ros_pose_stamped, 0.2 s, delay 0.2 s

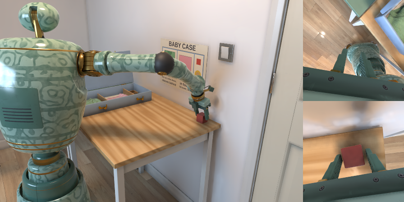R 295 -756 38, 26 -24 -94, -71 -71 -1, 58. L 363 183 161, 9 -10 -99, -29 -95 7, 30. Base. Camera -946 -601 592, 93 9 -36, 10 -100 0
right_pose: {position: {x: 0.2952, y: -0.7559, z: 0.0375}, orientation: {x: 0.909, y: -0.377, z: 0.167, w: 0.062}}
right_gripper: {position: 0.0577}
left_pose: {position: {x: 0.3632, y: 0.1828, z: 0.1607}, orientation: {x: 0.987, y: -0.146, z: 0.053, w: 0.043}}
left_gripper: {position: 0.0305}
base: {forward: 0.0000, left: 0.0000, turn_left: 0.000}

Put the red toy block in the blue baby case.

right_pose: {position: {x: 0.2950, y: -0.7558, z: 0.0374}, orientation: {x: 0.908, y: -0.380, z: 0.166, w: 0.063}}
right_gripper: {position: 0.0508}
left_pose: {position: {x: 0.3634, y: 0.1829, z: 0.1606}, orientation: {x: 0.987, y: -0.146, z: 0.053, w: 0.043}}
base: {forward: 0.0001, left: 0.0000, turn_left: 0.000}
